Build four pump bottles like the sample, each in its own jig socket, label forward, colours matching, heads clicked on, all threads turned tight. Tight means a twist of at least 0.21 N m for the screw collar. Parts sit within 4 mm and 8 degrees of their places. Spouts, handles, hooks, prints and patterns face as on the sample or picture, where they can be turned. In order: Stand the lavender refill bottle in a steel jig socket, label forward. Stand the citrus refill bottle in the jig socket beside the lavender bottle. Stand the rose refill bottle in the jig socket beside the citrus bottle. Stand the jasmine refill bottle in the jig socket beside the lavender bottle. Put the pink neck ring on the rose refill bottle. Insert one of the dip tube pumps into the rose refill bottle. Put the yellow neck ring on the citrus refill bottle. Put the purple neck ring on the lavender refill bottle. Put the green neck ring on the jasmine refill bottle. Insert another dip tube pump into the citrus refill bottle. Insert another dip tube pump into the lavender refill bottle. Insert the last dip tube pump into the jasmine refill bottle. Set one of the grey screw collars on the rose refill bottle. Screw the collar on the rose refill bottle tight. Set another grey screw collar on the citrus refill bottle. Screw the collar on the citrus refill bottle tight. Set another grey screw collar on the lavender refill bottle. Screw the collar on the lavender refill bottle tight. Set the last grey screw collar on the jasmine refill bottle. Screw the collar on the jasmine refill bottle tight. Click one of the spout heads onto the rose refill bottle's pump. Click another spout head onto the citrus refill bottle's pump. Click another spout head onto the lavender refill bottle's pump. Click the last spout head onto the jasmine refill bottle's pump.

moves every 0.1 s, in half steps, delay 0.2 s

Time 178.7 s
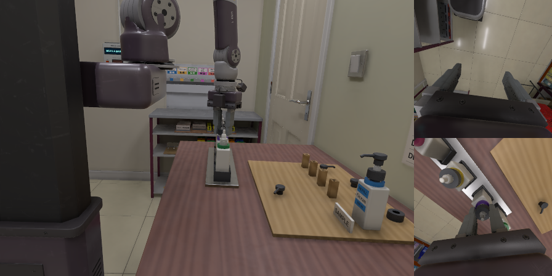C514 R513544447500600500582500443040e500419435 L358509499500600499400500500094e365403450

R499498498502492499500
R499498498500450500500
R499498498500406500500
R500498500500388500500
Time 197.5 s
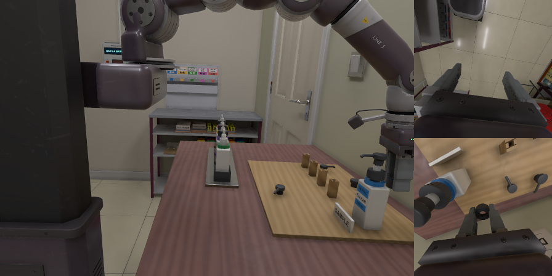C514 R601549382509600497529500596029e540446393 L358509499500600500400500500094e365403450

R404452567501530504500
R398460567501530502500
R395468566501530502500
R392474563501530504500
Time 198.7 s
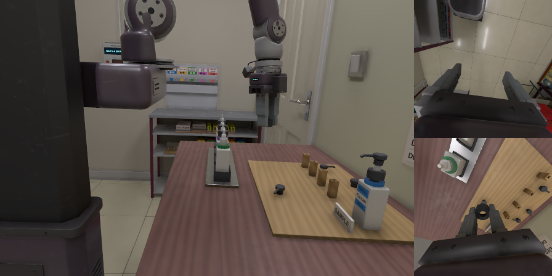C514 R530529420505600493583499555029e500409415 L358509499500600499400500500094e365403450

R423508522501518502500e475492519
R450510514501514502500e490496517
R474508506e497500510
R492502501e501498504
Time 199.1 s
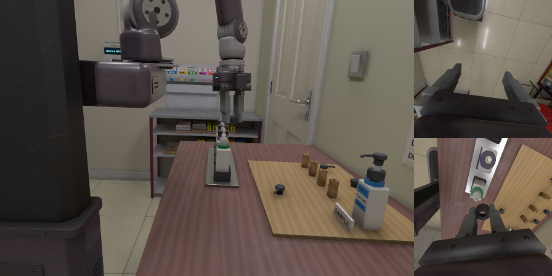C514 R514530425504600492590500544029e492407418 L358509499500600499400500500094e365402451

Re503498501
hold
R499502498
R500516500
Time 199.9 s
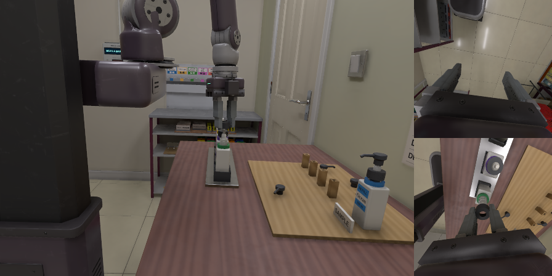C514 R512536426503600492591501542029e495412420 L358509499500600499400500500094e365402451

R499514498
R499510498
R501508497
R499504498
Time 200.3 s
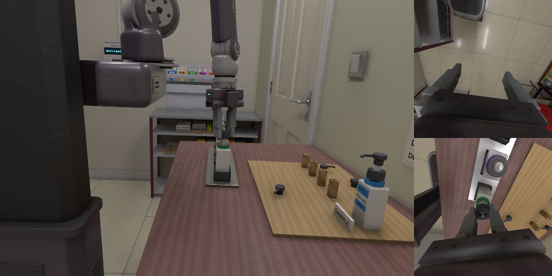C514 R512541426503600492591500542029e496417421 L358509499500600499400500500094e365402451

hold
hold
hold
R499502498
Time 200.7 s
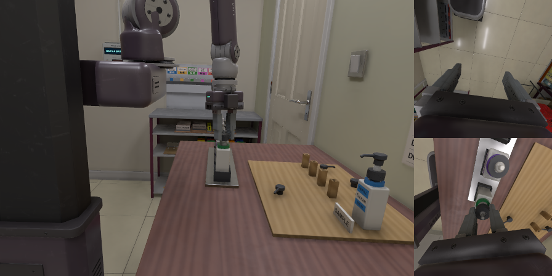C514 R512542426503600492591500542029e496417421 L358509499500600499400500500094e365402451

R499506498500500500514
hold
hold
hold
R499498498502494499500
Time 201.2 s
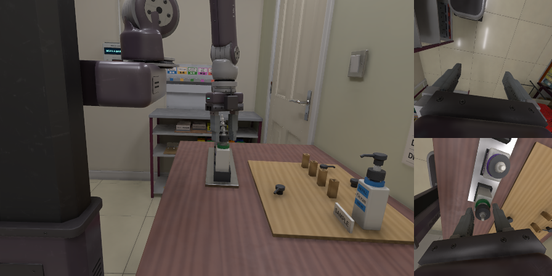C514 R512543426503600492591500542043e496418421 L358509499500600499400500500094e365402451

R499498498501462504500
R499498498500428506500
R502498499503412507500
R502498499503410507500
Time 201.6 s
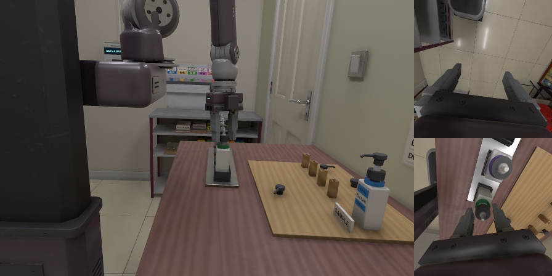C514 R512543426503600494576502565043e498417422 L358509499500600499400500500094e365402451

R499498498502410506500
R499498498504410505500
R500498500503408503500
R500498500503408503500
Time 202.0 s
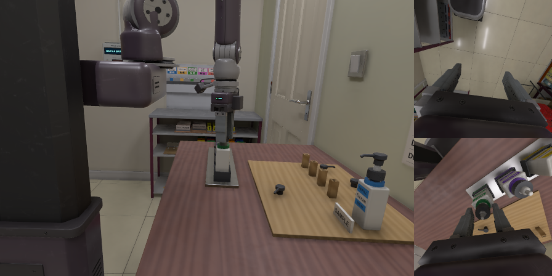C514 R512543426501600498526502597043e503416422 L358509499500600499400500500094e365402451

R499498498501410502500
R499500498500412500500
R500500500500410500500
R499498498500410500500
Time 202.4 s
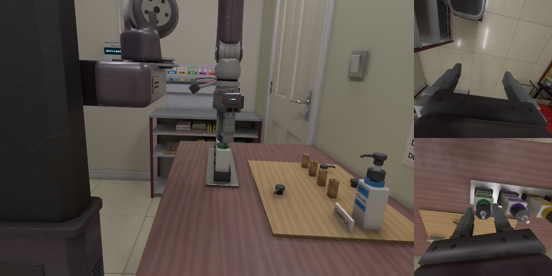C514 R512543426500600500451500587043e504416422 L358509499500600499400500500094e365402451

R499498498499410498500
R501498497499410498500
R500498500498410501500
R499498498498410501500
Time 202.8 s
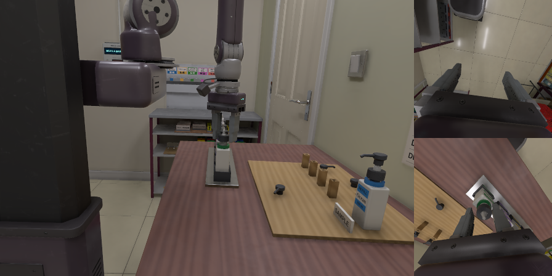C514 R512543426500600501410500544043e504416421 L358509499500600499400500500094e365402451

R502500499499410498500
R500498500499410498500
R497498499500410500500
R499498498500410500500
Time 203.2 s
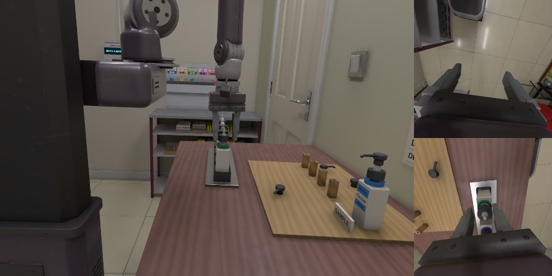C514 R512543426500600500403500477043e504416422 L358509499500600499400500500094e365402451

R501498497499410498500
R500498500499410498500
R500500500497410499500
R499500498497410499500
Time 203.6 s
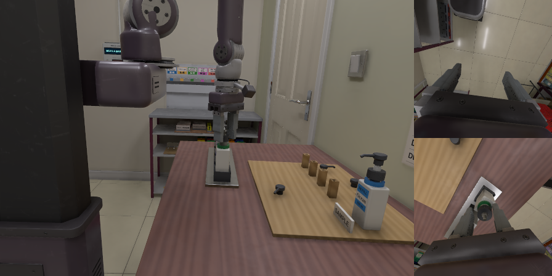C514 R512542426500600501440500420043e504416421 L358509499500600499400500500094e365402451

R499498498500410500500
R499498498500418500500
R499498498500448500500
R499498498500482500460
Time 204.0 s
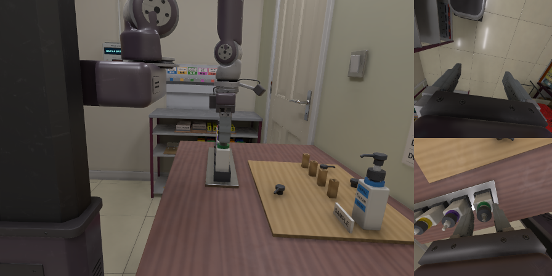C514 R512543426500600500511500401043e504416421 L358509499500600499400500500094e365402451

R499498498500498500460
R499500498500502500460
hold
hold
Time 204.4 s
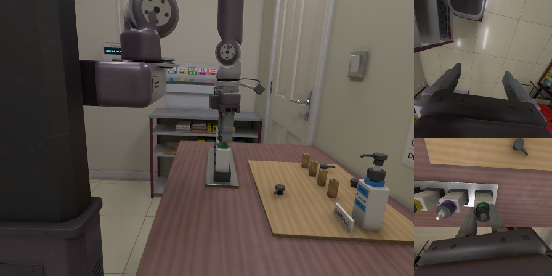C514 R512543426499600500519500402030e504416421 L358509499500600499400500500094e365402451

hold
R499498498500512500500
R499498498500530500500
R499500498500564500500
R497500499503596501500
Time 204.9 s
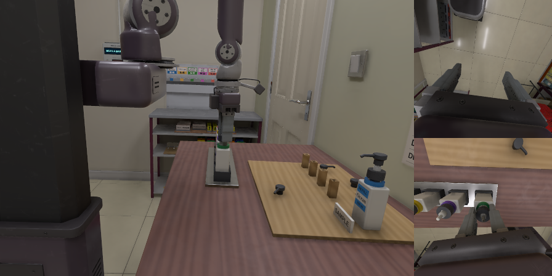C514 R512542426500600500512500401030e504416422 L358509499500600499400500500094e365402451

R497500499503610501500
R497500499503614501500
R498500501503616501500
R499500503504616500500
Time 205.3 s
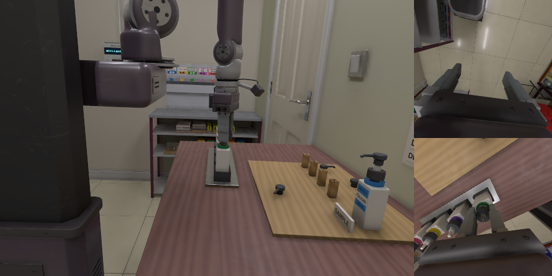C514 R512543426500600499436499423030e504416422 L358509499500600500400500500094e365402451

R499500503504616500500
R501500502504614500500
R501500502504616499500
R501500502502616499500
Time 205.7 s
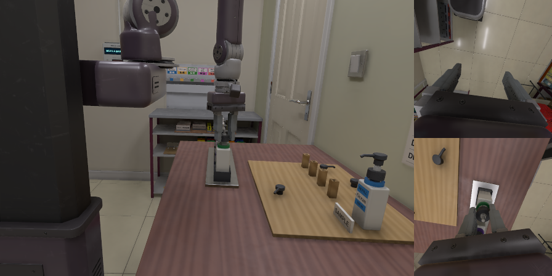C514 R512543426499600499401499488030e505416422 L358509499500600499400500500094e365402451

R501500504502616499500
R503500501504616499500
R503500501504614499500
R503500501502614499500
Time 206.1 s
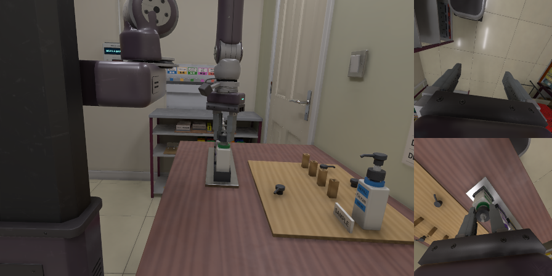C514 R511543426499600499434500575030e505416422 L358509499500600499400500500094e365402451

R503500501501616497500
R503500501501616497500
R502500499502616499500
R504500499502614499500
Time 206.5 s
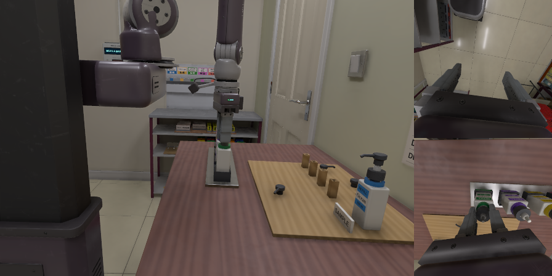C514 R512543426499600500503500600030e505416422 L358509499500600499400500500094e365402451

R502500499502614499500
R502500499500616500500
R502500499500614500500e498502501
R502500499500614500500e503502503 Le501504497
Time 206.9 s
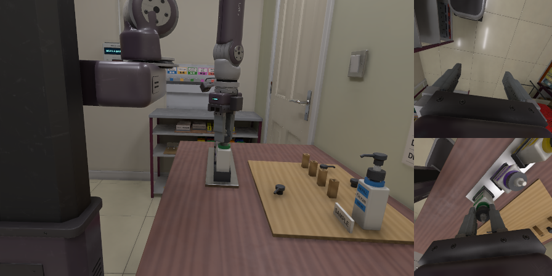C514 R512543426499600500584500554030e507416423 L358509499500600499400500500094e365402451

R501500497500616500500e509502505 Le501502497
R501500497500614500500e513500506
R499500498500616500500e514502507 Le499500503
R499502498500608500500
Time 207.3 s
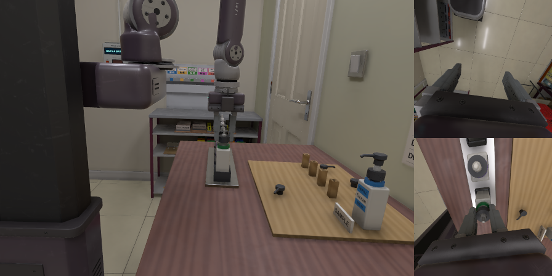C514 R512543426500600500598501482030e509416424 L358509499500600499400500500094e365402450

R499500498500580500500
R497500499500548500510
R497500499500522500500
R499500498
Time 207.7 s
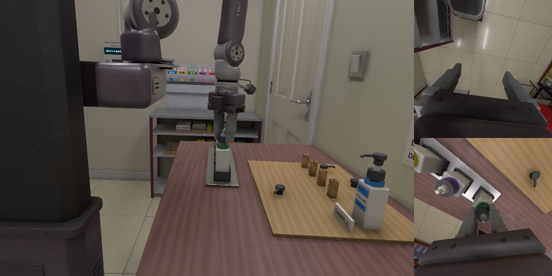C514 R512543426500600500562500422040e510416424 L358509499500600499400500500094e365403450

hold
R499498498500492500500
R499498498500452500500
R499498498500406500500
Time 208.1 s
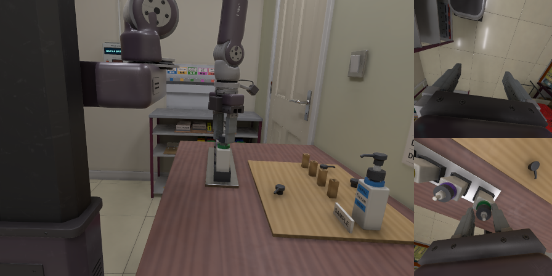C514 R512543426500600500561500421040e510416424 L358509499500600499400500500094e365403450

R499498498502386499500e491500495
R499498498502384499500e494500496
R499500498500382500500e487502494 Le500502500
R499500498499382498500
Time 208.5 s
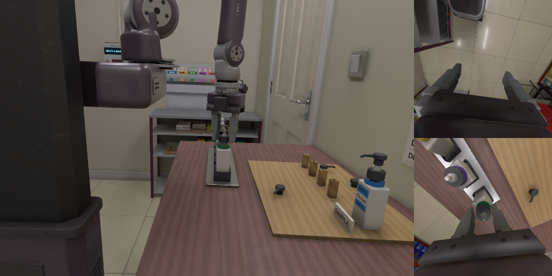C514 R512543426500600501597501476040e508416423 L358509499500600499400500500094e365403450

R499498498499384498500
R499498496500384500500
R499498496500384500500
R501500497500384500500
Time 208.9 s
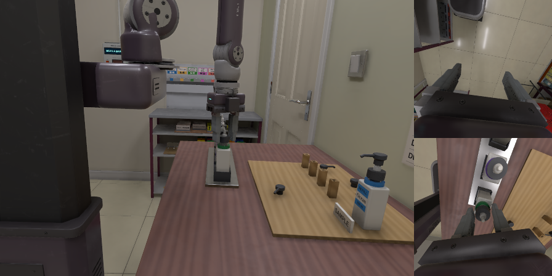C514 R512543426500600500580500560040e505417422 L358509499500600499400500500094e365403450

R501500497500384500500
R499498498500384500500
R499498498499384498500
R501498497499384498500
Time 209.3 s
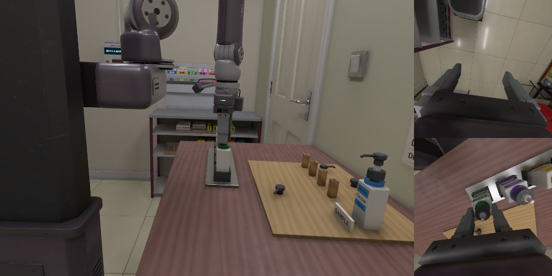C514 R512543426499600501504499600040e505417422 L358509499500600499400500500094e365403450

R501498497497384499500
R499500498497384499500
R500500500500384500500
R499498498500384500500
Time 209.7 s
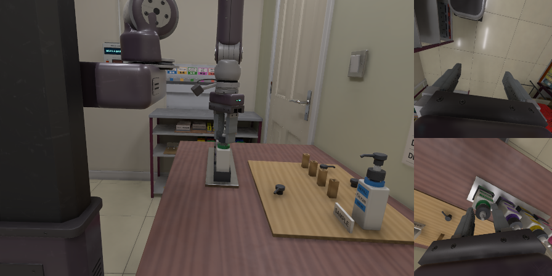C514 R512543426500600500426500567040e504417422 L358509499500600499400500500094e365403450

R501498497497386499500
R501498497497384499500
R500498500500384500500
R500498500500386500500
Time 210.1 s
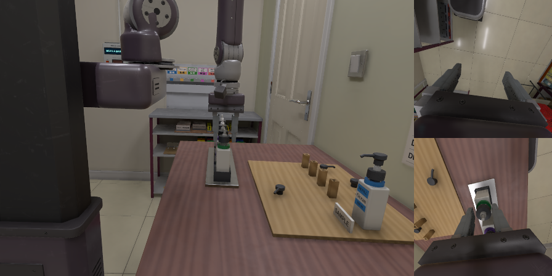C514 R512543426500600500401500485040e504417422 L358509499500600499400500500094e365403450

R499498498499384498500
R499500498499384498500
R500500500499384498500
R500498500497390499500
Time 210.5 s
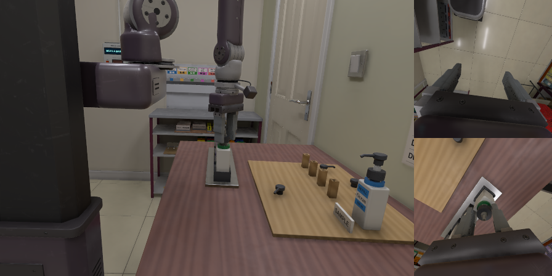C514 R512543426500600501458500409040e504417421 L358509499500600499400500500094e365403450

R499498498497418499500
R499498498500454500460
R499498498500480500500
R499498498
